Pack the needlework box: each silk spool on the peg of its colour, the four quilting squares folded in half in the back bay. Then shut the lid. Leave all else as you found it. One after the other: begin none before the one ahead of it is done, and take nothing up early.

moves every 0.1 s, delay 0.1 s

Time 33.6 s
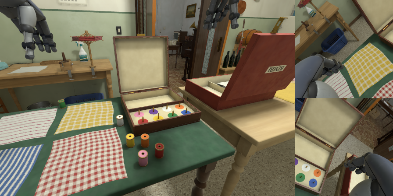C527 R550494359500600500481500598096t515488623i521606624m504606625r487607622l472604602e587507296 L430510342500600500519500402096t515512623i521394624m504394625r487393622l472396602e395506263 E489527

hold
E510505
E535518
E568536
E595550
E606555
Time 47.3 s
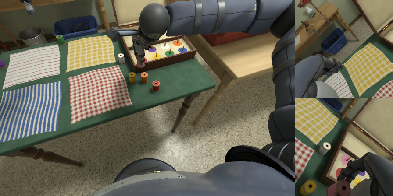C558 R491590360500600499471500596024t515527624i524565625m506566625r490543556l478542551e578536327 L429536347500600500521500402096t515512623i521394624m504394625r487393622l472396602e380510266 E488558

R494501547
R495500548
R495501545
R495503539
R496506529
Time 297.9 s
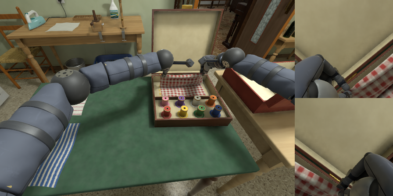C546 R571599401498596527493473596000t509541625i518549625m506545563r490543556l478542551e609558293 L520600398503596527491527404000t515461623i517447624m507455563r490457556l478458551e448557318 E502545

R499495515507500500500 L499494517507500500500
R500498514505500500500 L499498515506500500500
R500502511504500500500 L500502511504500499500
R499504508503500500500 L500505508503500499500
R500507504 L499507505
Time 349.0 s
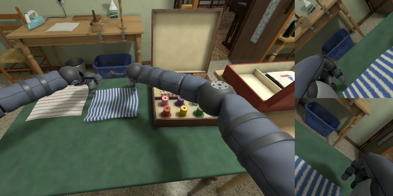C546 R481620391499599511492489599026t515518624i515574625m507543574r490540566l478539560e548563313 L429620384500599511497511401025t515482624i515426625m507457574r490460566l479461559e380564289 E502545

R504498462494501500500e524491502 L503499463494500500500
R505499462494502499500 L503499464494500500500
R504500465494502499500 L502500467495500500500
R503501470495501500500 L502501472495500500500
R502505481 L502505482
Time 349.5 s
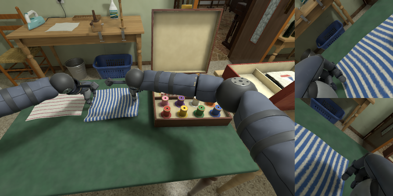C546 R483620371500600502495498600025t515519624i515574625m507543574r490540566l478539560e559560314 L430619366500600502497502400025t515481624i515426625m507457574r490460566l479461559e374562281 E502545

R501508491498500500500 L501508492
R501510498 L500511498
R500511500 L500511500499500500500
R500509500 L500508500
R500506500 L500505500
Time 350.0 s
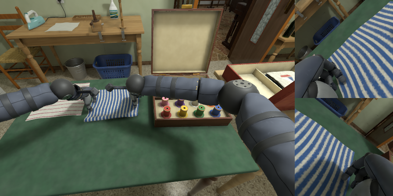C546 R483624369500600500495500600025t515519624i515574625m507543574r490540566l478539560e559562314 L430624363500600500497500400025t515481624i515426625m507457574r490460566l479461559e374563281 E502545

L500504500
R500504500
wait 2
Rt500508500i500492500 Lt500493500i500507500
Rt500504500i500496500 Lt500489500i500511500
Rt501515497i501486497m500500497r500500498l501501498 Lt500497500i500503500
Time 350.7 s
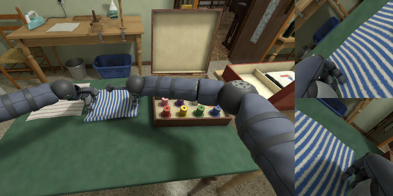C545 R483624369500600500495500600022t515520625i515572625m507543574r490540566l478539560e559563314 L430624364500600500497500400022t515480624i515429625m507457574r490460566l479461559e374564281 E502545

Rt502525493i503478493r500500497 Lt501488498i501509498m500500499r500500499l500500499
Rt502526492i503478493m500500497r500500497l501501497 Lt502478494i503518494m500500497r500500497l500500497
Rt502518494i502486495m500500497r500500497 Lt503471492i504523492
Ri501491497m500500497r500500497l500500498 Lm500500497r500500497l501500497
Rt501513496i502490497m500500497r500500497l500500498 Lt502486495i502511496m500500497r500500497
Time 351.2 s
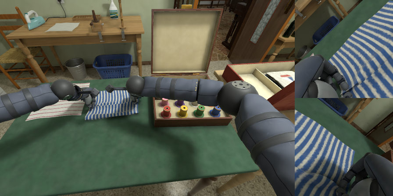C546 R483625369500600500495500600000t516539620i517553621m507543570r490540562l479540556e559563314 L430625363500600500497500400000t516462621i517447621m507457571r490460563l479461557e374564281 E502545

Rt501514495i502489496m500500497r500500497l500500498 Lt501486495m500500497r500500497l501499498
Rt501513496i502489496m500500497r500501497l500501498 Lt501487495m500500497r500500497l500500498
Rt501508498i501493498m500500497r500501497l500501498 Lt500489497i500510497m500500497l500500498
Rt500504500i500496500m500500497l500501498 Lt500494499i500506499m500500497r500499497l500500498
Rt500501500i500499500m500501498r500501498l500501498 Lt500497500i500503500m500500497l500499498
